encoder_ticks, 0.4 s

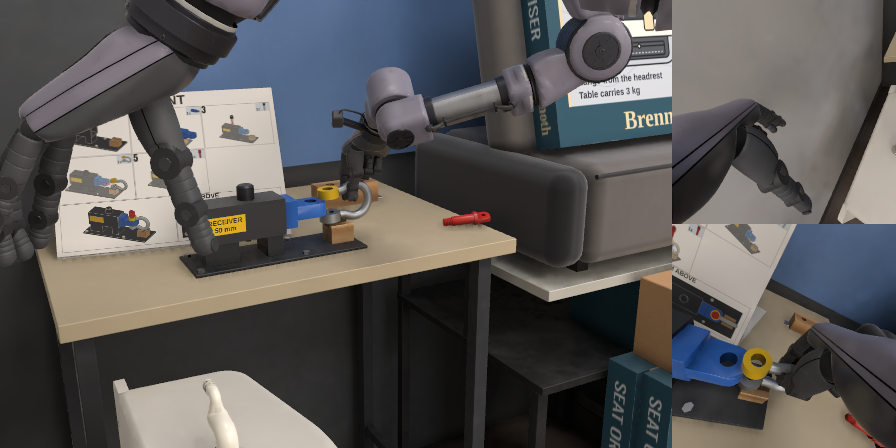R joints -16 4 90 -36 -60 92, 351 -387 89, 15 2 -99, 30 -95 2, 0, tips 15 46 121, 21 54 124, 5 49 122, -12 43 55, -28 40 51. L joints -13 48 114 34 -59 21, 444 450 278, 0 0 -100, -100 0 0, 96, tips 15 12 123, 26 -105 124, 5 -106 125, -16 -106 122, -40 -102 103. Torso joints 718. Base. Camera 256 891 421, 9 -95 -29, -100 -9 -2
1868,2093,3074,1640,1366,3090,0,15,46,121,21,54,124,5,49,122,-12,43,55,-28,40,51,1905,2597,3346,2440,1380,2285,96,15,12,123,26,-105,124,5,-106,125,-16,-106,122,-40,-102,103,718,0,0,2048

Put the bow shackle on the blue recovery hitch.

1886,2084,3064,1634,1361,3084,0,21,76,103,20,36,115,5,36,115,-12,43,55,-27,39,51,1907,2596,3345,2440,1379,2284,96,15,12,123,26,-105,124,5,-106,125,-16,-106,122,-40,-102,103,718,0,0,2048
